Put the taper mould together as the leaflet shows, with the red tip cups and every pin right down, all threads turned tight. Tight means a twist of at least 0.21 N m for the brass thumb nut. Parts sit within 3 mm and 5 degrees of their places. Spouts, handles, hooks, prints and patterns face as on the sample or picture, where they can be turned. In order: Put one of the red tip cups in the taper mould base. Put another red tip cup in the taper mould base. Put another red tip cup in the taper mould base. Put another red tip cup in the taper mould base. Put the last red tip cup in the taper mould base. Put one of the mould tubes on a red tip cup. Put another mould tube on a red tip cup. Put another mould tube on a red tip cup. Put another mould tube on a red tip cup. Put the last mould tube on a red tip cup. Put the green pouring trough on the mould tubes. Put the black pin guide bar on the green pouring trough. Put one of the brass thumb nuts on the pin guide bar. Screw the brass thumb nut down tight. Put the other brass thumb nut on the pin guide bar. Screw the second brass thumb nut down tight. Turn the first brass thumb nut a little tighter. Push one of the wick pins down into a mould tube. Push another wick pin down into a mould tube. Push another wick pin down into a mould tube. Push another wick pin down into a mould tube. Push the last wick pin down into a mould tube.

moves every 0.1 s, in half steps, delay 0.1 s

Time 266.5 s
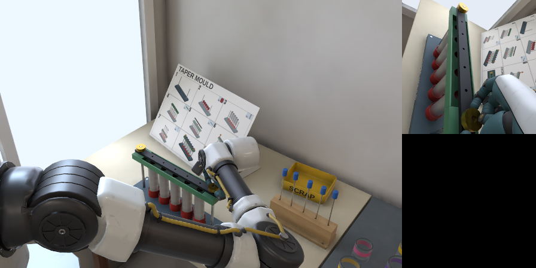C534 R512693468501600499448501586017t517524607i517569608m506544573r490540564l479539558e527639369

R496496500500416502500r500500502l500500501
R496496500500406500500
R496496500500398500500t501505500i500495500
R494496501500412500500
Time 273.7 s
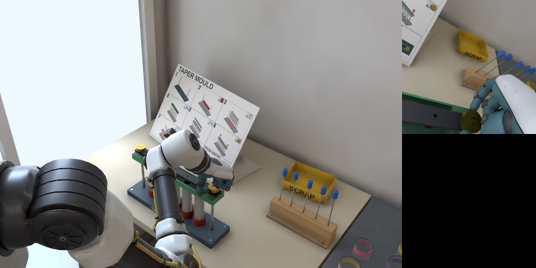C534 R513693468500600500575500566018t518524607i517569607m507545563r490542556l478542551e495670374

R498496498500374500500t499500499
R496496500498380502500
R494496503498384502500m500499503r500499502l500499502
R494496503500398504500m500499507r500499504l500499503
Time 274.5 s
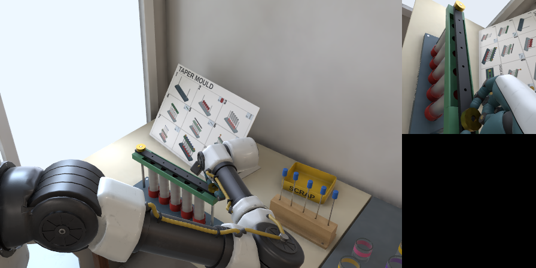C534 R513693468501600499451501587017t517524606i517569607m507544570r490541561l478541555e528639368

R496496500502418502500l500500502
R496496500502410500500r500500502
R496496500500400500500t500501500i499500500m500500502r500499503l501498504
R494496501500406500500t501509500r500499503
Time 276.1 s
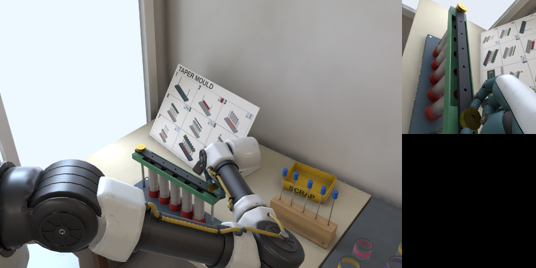C534 R513693468500600499472501596012t517528606i518566607m507544564r491541558l479540552e528639365

R498498498500594500500t501503499r499501499
R498498500500606500500t501504499i500496499l500501499
R498498500500618498500t501505498i501495498r500501499
R498498500500624498500r500501499
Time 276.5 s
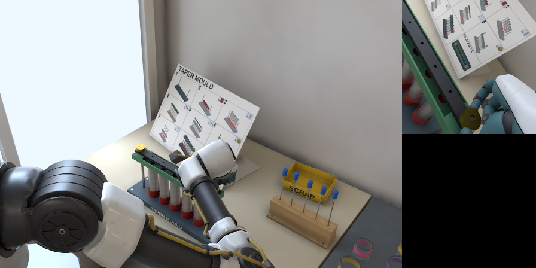C534 R513693467499600500537500593012t518528606i517566607m507545563r490542557l478541551e514658365

R498498500500628498500
R496498500498622498500t500504499i500497499
R496496500498598498500t500502500i500499500
R496496500498568498500t500499500i500501500
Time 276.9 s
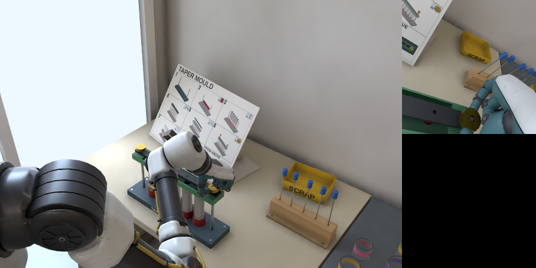C534 R512693467499600501592500540013t517528606i517566607m507545563r490542556l478541551e487673381

R500498500498536498500t501497501i500502500
R500498500
Rt500498500
Rt500500499i500501500
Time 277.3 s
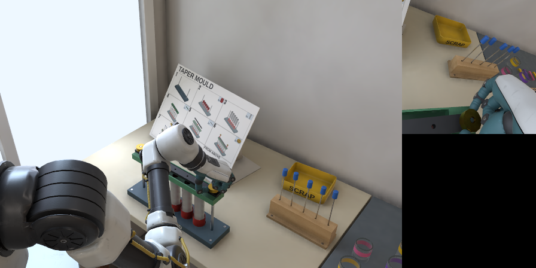C534 R512693467500600500597500525017t517524607i517568607m507545563r490542556l478541551e482673385

hold
R496496500500492500500t500500499
R496496500500478500500
R498496498500452500500
R502498498500418500500m500499504r500499504l500500502
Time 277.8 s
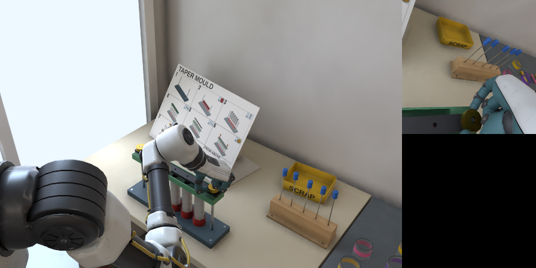C534 R512693468500600500594500534017t518525606i517569607m507545563r490542556l478541551e485673382

R502496498500390500500m500499507l500499503
R500496498500376502500m500499507
R498496500500376502500t499500500m500500505r500500502l501498503
R496496500500378502500r500500502l501498503
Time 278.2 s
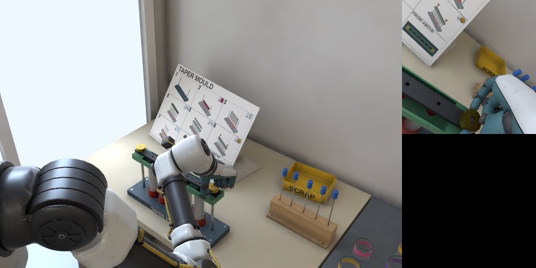C534 R513693467501600499550500587017t518524606i517569607m507543570r490541560l478540554e511661366

R494496503502386502500m500500502
R494494503502400504500m500500502r500500502l500500502
R496494502500412504500r500500502l500500502
R498496502500418502500r500500502
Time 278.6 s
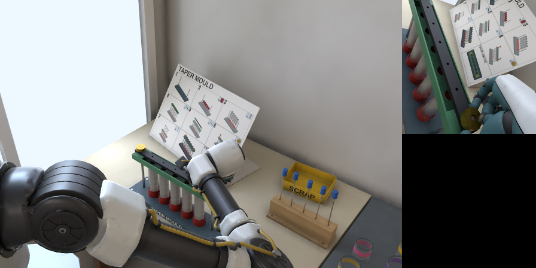C534 R512694467500600499481501598017t517524606i517569607m507543573r490541563l479539557e527640365

R498496502500420500500r500500502l500500502
R498496502500420500500
R498496500500416502500m500500501r500499501
R496496500500408502500r500499501
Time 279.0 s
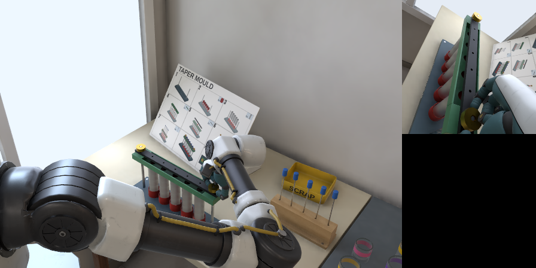C534 R513693468501600499434501575017t517524606i517569607m507544574r490541565l478539559e525642374

R496496500500400500500t500502500
R494496501502410500500t500508501
R494496499500432500500t500502499i500497499m500500499r500500499
R496496496500472500500t500503499i500495499m500500497r500500497l501501498
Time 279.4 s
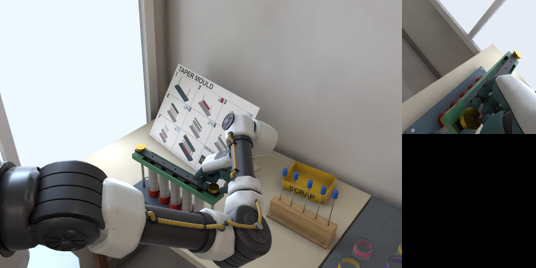C534 R512693468500600500403500525014t517527607i517569607m507544574r490540566l478539559e514648390

R498498498500510500500t500504498i501494498
R502498498500552498500i501496499m500500497r500500497l501501497
R502498496500584498500t500506498i501496499m500500497r500500497
R500496496500596498500t500503499i500498500m500500497r500500497l500500498
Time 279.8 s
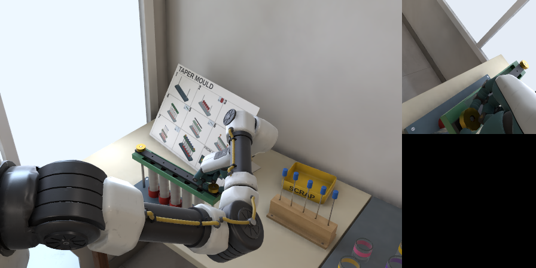C534 R512693468500600500407500537012t517527606i518566607m507544571r490540562l479540557e519646382

R500496496500594500500t501503499m500500497r500500497l500500498
R498498498500586500500t501504499i500496499m500500497r500500497l500500498
R498498498500582500500m500500497l500501498
R498498498502580500500t501505498i501495498m500500497r500501498l500501498
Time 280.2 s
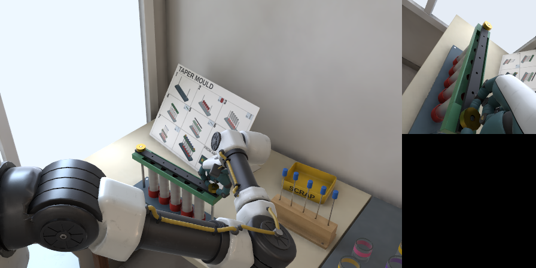C534 R512693468500600499444501583012t517528606i517566607m507544567r490540559l479540554e527639368

R498496498502580500500i501495498m500500497l500501498
R496498498502584500500t502506498i501494498m500501498
R496498498500596500500r499501499l500501499
R498498500500608500500
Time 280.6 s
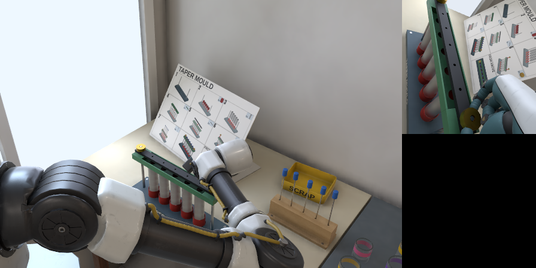C534 R512693467500600500494500600012t517528606i518566607m507544563r490541557l478541552e524646363

R498496500500618500500
R498498500500624498500m500501499r500502499
R498498500498626498500
R496498500498620498500t500505499i500496499r500501500
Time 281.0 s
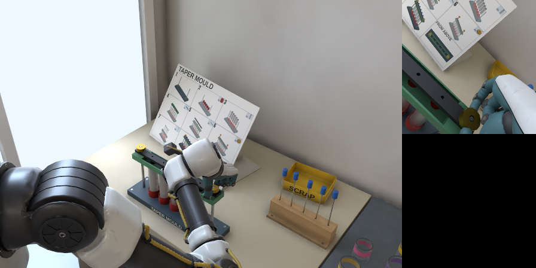C534 R513693467499600501566500575012t518528606i518566607m507545563r490543556l478542551e497669372

R496498500498596498500t500502500i500499500m500499501r500499500
R496498500498560498500t500499500i500501500
R498498500498516500500t500497500i500503500r500499500
R500498500498478500500
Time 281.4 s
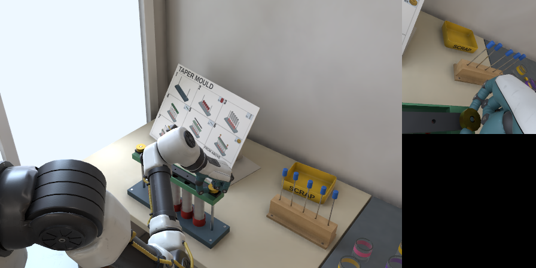C534 R512693467500600501596499530014t517527607i517567608m507544563r490542556l478542551e484673383

R500498500498434500500
R500496500498400500500
R500496498500380500500t500500499
R498496498500374500500
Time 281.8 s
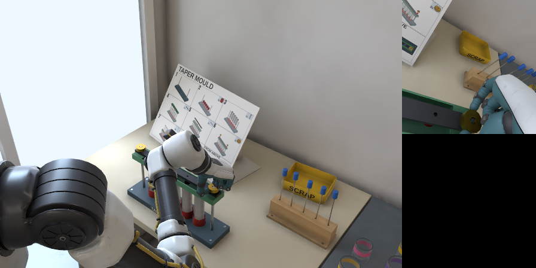C534 R513693468500600500573500569017t518524607i517569608m507544563r490542556l478542551e500668371

R498496498500376502500
R494496501500382502500m500500501r500500501l500499501
R494496503500396502500m500499505r500499504l501498503
R494496503500408502500m500500506l500499502
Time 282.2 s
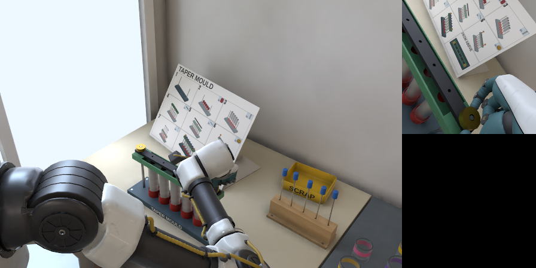C534 R513694467501600500502500600017t517524606i517569608m507544564r490542557l478541552e525645363

R496496502500416502500m500500505
R498494502500418502500r500500502l500500502
R498496502500420502500m500499503r500500504
R498496500500420502500m500500503r500499505
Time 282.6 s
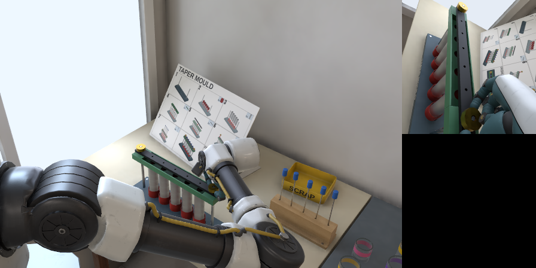C534 R513694468501600499449501586017t517524606i517569608m507544570r490541561l478540555e527639370

R496496500500414502500r500500502l500500502
R496496500500402500500r500500501
R494496501500402500500t500509501m500500502r500500502l501499504
R494496499500422500500t500502500i500498499m500500501r500500501l501499503
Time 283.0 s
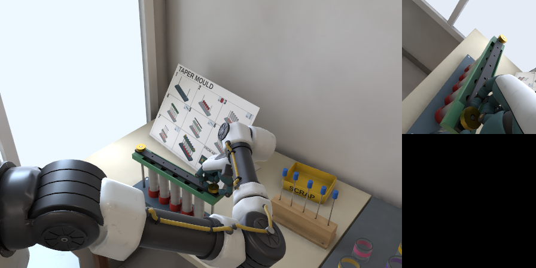C534 R513694468500600500410500543017t517525606i517569608m507544573r490540564l478540557e517647385

R496496498500454500500t500503499i500496498m500500499r500500499l501499500
R498498498500496498500t500504498i501494498m500500497r500500497l500500497
R500498498500534498500m500500497r500500497l501500497
R502496496500572498500t500506498i501495499m500500497r500500497l501501497
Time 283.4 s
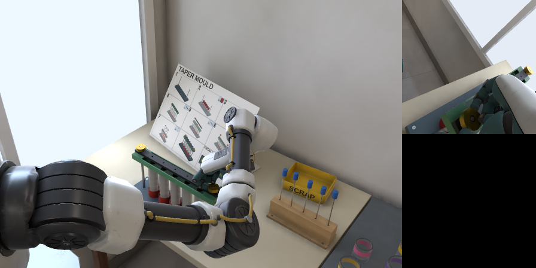C534 R512694468500600500402500521013t518527606i518566606m507544572r490540563l479539557e515648389

R502496496500594500500t500505498i500496499m500500497r500500497
R500496496500598500500t500504499i500497500m500500497r500500497l500500498
R498498498500590500500i500496499m500500497r500500497l500500498
R498498498500582500500t501505498i501495498m500500497l500500498
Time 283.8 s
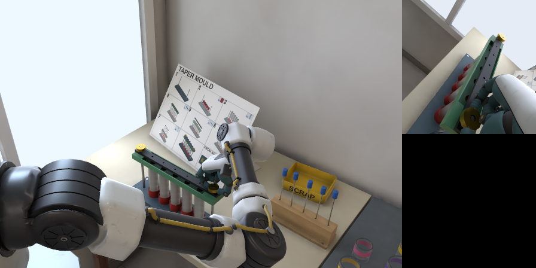C534 R512693468500600499429501571012t517528606i517567607m507544568r490540560l479540554e526641372

R498498498502580500500m500500497r500501498l500501498
R498498498502580500500t502506498i501494499m500500497l500501498
R498496500502582500500r499501498
R498498498500592500500m500501498r499501499l500501499
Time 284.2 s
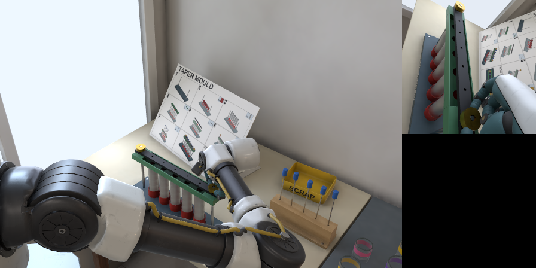C534 R513694468500600500475500597012t517528606i518566607m507544564r490541558l479541552e527641364

R498498498500602500500i501494498
R498498500500614500500r500502499
R498498500500620498500
R498498500498626498500
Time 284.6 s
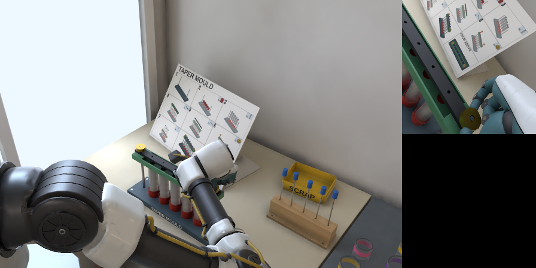C534 R513693467499600501541500591012t518528606i518566607m507545563r490542556l478542551e509663367

R496498498498628498500i500496498
R496498500498608500500t500503499i500498499
R496498500498578500500t500499500i500501500
R498498500498544500500t500497500i500502500
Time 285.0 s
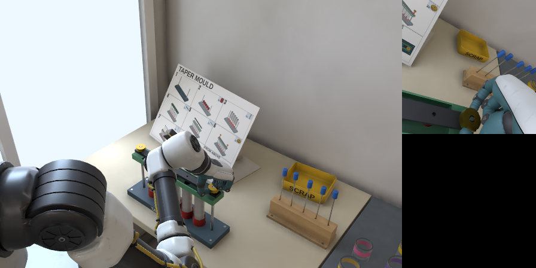C534 R512693467500600501592500539013t517527607i517566607m507545563r490543556l478542551e485673382

Rt500497500i500503500
hold
R498496498498502500500
R496496498
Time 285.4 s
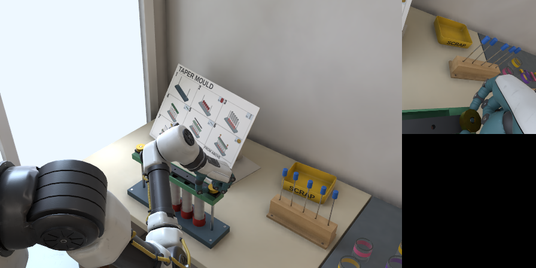C534 R512694467500600501597500526018t517524607i517569607m507545563r490543556l478542551e483673385

hold
R496498500500496500500m500500501r500499501l500500501
R498496500500482500500m500499505r500498503l501498503
R498496498500462498500m500499506r500498506l501498505
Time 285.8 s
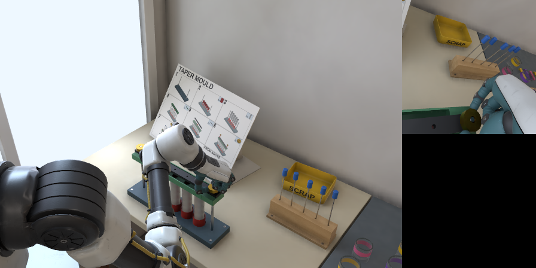C534 R512694467500600500596500527018t517524607i517569607m507545563r490542557l478542552e483673384

R500496498500432500500m500500506r500499506l500499503
R500496498500410500500m500500506r500500503l500500502
R500496500500394500500m500499505r500500502l500500502
R498496500500392500500r500500502
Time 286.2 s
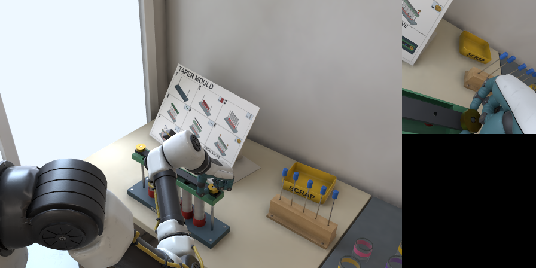C534 R512694467500600499574500567017t517524607i518569607m507544572r490541563l478540556e499669372

R498496500500390502500l500500502
R496496500500392502500r500500502l500500502
R496496500500398502500
R496496502500406502500
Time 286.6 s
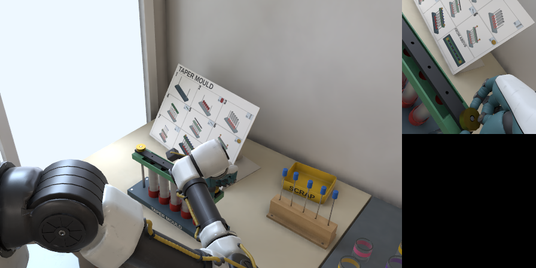C534 R513694467501600499512501599017t517524607i517569607m507543574r490541565l478540558e522648364

R496496502500412502500
R498496502500418502500l501499501
R498496502500418502500m500501501
R498496502500416502500
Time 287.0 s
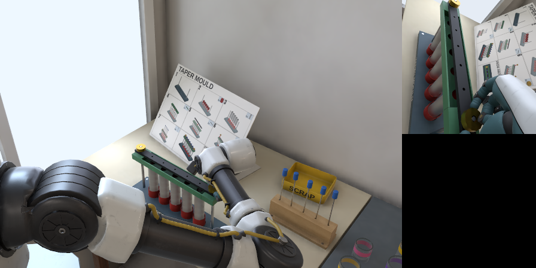C534 R512694467501600499457501590017t517524607i517569607m507543574r490541566l479539559e527639368

R496496502500412502500
R496496500500406502500
R494496501500398502500
R494496501500404500500t500506499i500490500
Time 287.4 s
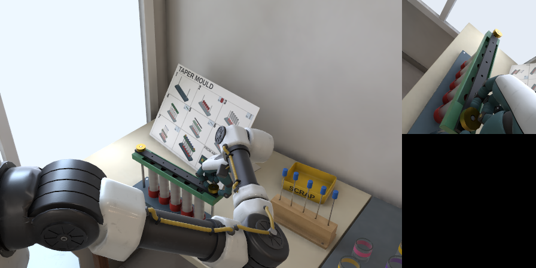C534 R513694468500600499414500551018t517524607i517569607m507544574r490541566l479539560e519646383

R494496501500426500500
Rt500503500i500501500
R500496496500502498500t499502499i500500498m500500499l500500499
R502498496500544498500t500505497i501497497m500500497r500500498l500500498
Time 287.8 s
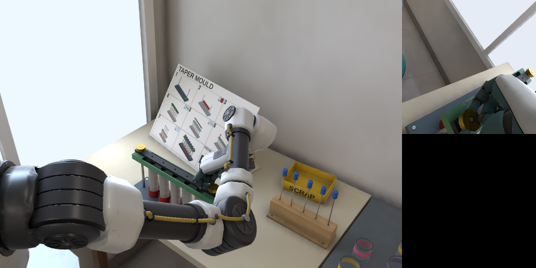C534 R512693468500600500401500513014t518525607i517566608m507544574r490541566l479539560e512648393

R502498496500580498500i501494498r500500497l501500497
R502496496500598498500t500502499i500497499m500500497r500500497
R500496496500598500500m500500497r500500497l501500497
R498496496502594500500t501503500i501496499m500500497r500500497
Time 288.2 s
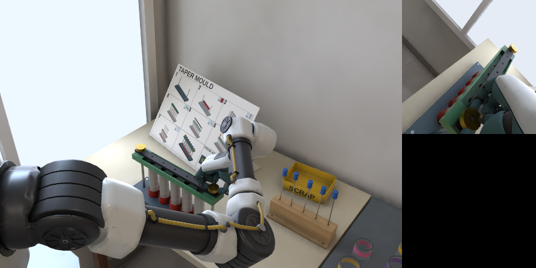C534 R512694468501600499419501558013t517527606i517566607m507544571r490540563l479539557e523643376

R498496498502586500500t501503499i501495498m500500497r500500497l500500498
R498496498502584500500t501504498i501494498m500500497r500500497l500500498
R498498500502582500500m500500497l500501498
R498496498502584500500t501506498i501493498m500500497r500501498l500501498
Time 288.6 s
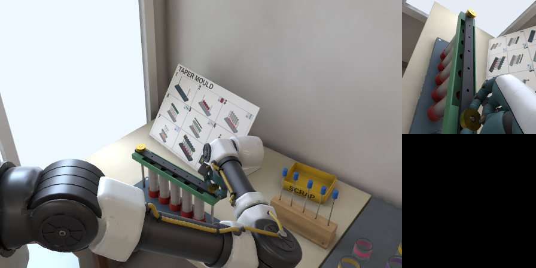C534 R512694468500600499463501593012t517528606i518566607m507544567r490540559l479539554e527640366

R496496498502588500500m500500497r500501498
R498496498500594500500l500501499
R498498500500604498500t501505498m500501498r499501499l500501499
R498498500500610498500
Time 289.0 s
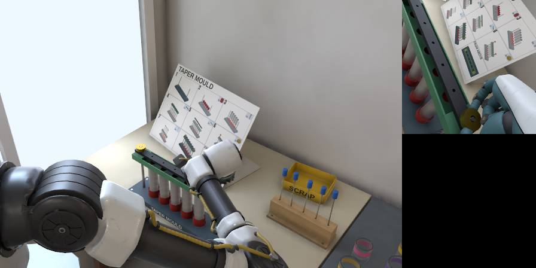C534 R512694467499600500520501598012t517528606i518566608m507544564r491541557l479540552e516656364

R496498500500614498500
R498498500500612498500r500501499l500501499
R496498500498610498500
R496498500498592498500t500502499i500497499
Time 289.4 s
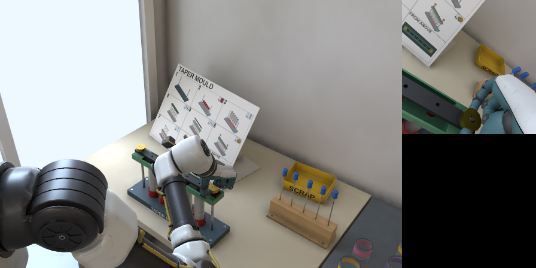C534 R512694467500600501581500559012t518528606i518565608m507545563r490542556l478542551e490672378

R496496500498568498500t500499500i500501500r500499501l500499501
R498496500498528500500t500497500i500502500
R498498500498490500500t500496500i500503500
R500498500500450500500
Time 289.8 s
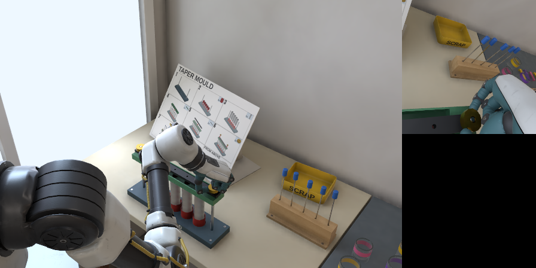C534 R512694467500600500597500526016t517525607i518567608m507545563r490541557l478541552e483673385

R500498498500416500500t500499500m500500501
R500496498500396500500m500499505r500499504l501500502
R500496498500390500500t500501500m500499506l501498503
R498496500500388500500m500499506r500499503l501498503
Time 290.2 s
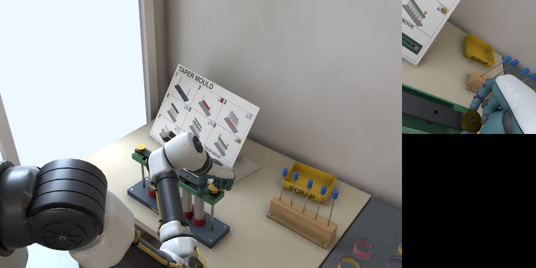C534 R513694468501600500569500572018t517523607i517569608m507544566r490540559l478541553e501667371

R496496500500388502500r500500502l501499502
R494496501500394502500m500500503r500500502l500500502
R494496503500402502500r500500502
R496496502500410502500r500500502l500500502
